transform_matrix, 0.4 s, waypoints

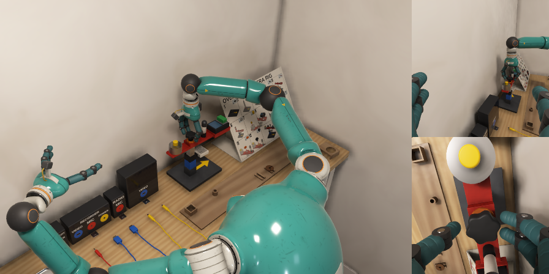R 552 -193 225, 0 0 -100, 99 -12 0, 48, tips 0 -33 145, 12 33 147, -12 32 147. L 467 343 469, 50 -87 -7, -87 -49 -11, 126, tips 0 75 145, 12 -74 147, -12 -74 147. Base. Camera -445 738 1297, 55 -56 -62, -70 -71 2
right matrix: 0.121 0.993 0.000 0.552 0.993 -0.121 -0.004 -0.193 -0.004 0.000 -1.000 0.225; gripper: 0.048; thumb: 0.000 -0.033 0.145; index: 0.012 0.033 0.147; middle: -0.012 0.032 0.147
left matrix: -0.062 -0.866 0.496 0.467 -0.116 -0.488 -0.865 0.343 0.991 -0.112 -0.070 0.469; gripper: 0.126; thumb: 0.000 0.075 0.145; index: 0.012 -0.074 0.147; middle: -0.012 -0.074 0.147
base: 0.000 0.000 0.000

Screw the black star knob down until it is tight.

right matrix: -0.136 0.991 0.001 0.552 0.991 0.136 -0.003 -0.193 -0.003 0.001 -1.000 0.224; gripper: 0.034; thumb: 0.000 -0.026 0.146; index: 0.012 0.025 0.147; middle: -0.012 0.024 0.147
